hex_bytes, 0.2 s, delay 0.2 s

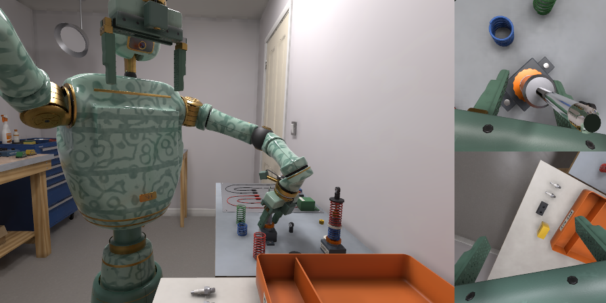R -139 -62 447, 0 100 0, 76 0 65, 110. L 142 326 776, -28 89 37, 79 -1 61, 54. Base. Camera 1242, 0 13 99, 100 -3 0

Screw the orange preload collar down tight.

8008008008008008000007FD801806A947E431782A800800800
